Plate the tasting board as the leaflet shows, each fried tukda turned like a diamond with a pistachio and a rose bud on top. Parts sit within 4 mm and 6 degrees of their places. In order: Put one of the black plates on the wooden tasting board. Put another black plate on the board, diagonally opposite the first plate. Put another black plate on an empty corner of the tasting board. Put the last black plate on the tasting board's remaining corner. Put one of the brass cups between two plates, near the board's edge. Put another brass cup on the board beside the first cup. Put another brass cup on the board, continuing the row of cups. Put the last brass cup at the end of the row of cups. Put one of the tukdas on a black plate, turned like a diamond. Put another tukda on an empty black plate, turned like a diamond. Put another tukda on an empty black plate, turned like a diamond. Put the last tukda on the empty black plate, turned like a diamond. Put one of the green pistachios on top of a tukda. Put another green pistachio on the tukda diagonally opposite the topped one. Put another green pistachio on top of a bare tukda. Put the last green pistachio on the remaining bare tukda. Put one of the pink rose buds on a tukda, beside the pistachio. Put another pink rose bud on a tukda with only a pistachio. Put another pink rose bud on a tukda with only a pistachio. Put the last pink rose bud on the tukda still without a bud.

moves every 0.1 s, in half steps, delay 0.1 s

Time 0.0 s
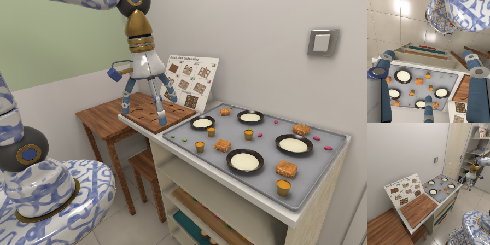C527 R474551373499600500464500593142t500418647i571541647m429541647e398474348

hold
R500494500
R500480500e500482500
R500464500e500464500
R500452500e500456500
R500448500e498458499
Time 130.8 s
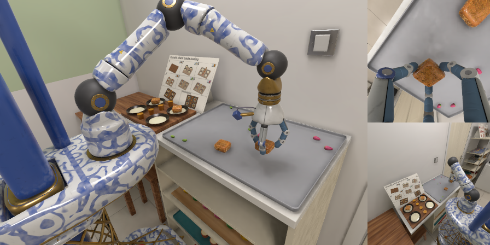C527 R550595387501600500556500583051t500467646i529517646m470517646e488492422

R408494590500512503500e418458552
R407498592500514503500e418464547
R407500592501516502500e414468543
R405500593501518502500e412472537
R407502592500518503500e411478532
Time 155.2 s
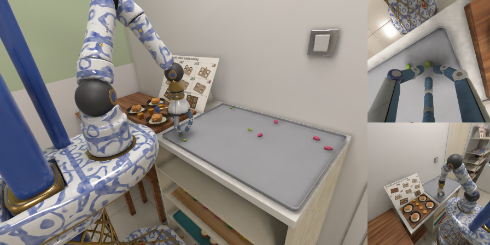C527 R487605441501600500529500596019t500482646i515509647m485509646e440476437

R567474559500464497500i499499500
R582480575500450497500i498499499m501499499
R591488583502438496500i500500501m500500501
R595494585503428495500t500501500i499499500m501499500e555538528
R595498585502424493500e558544525
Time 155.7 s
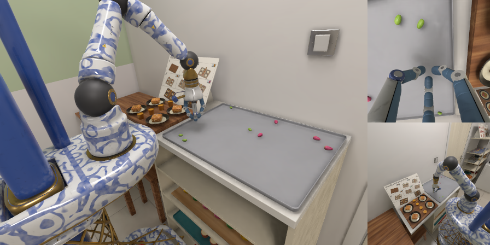C527 R507600459502600501487499599016t500484646i513508646m486508646e449484444

R594500586502420493500i501500500m501500500e562546520
R594500587502420493500m500501500e566550516
R594500586504422492500i501501500e568556515
R597502587503428490500
R594506584501436492500
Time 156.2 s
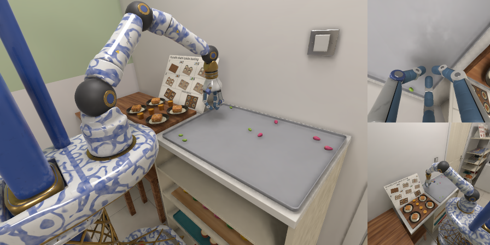C527 R532600482505600504425501566016t500484646i514508646m487508646e467499450

R584512577502448493500
R572518565503462495500
R552524546503476495500
R531526529503486498500
R514516514
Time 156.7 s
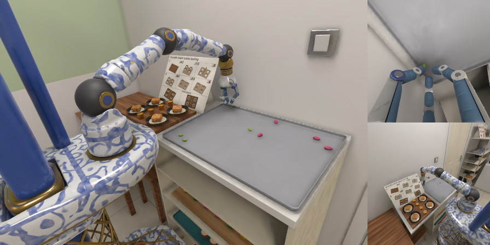C527 R550605498507600505406505534016t500484646i514508646m486508646e482521450

hold
hold
hold
R500508500505500496500
R498516497507500492500
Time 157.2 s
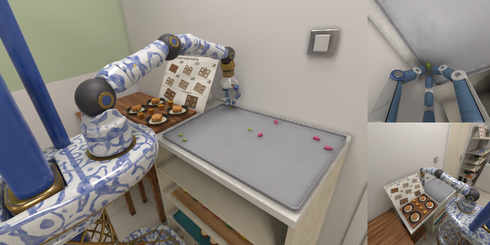C527 R552606499507600507406505533016t500484646i514508646m486508646e483521450

R495518497505500493500
R499516498
R500514500
R500510500
R500506500t500499500
